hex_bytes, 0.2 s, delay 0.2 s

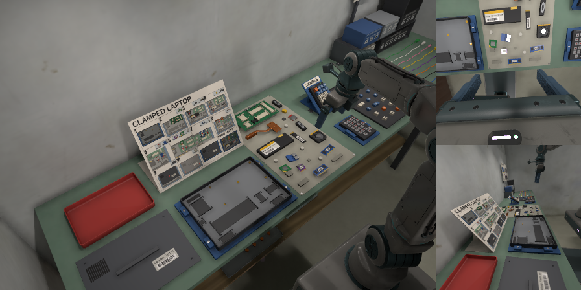R 363 688 765, -9 99 12, 79 0 61, 110. Base. Camera 986, -1 73 68, 100 2 0

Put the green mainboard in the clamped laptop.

800800800800800800000A4D800804
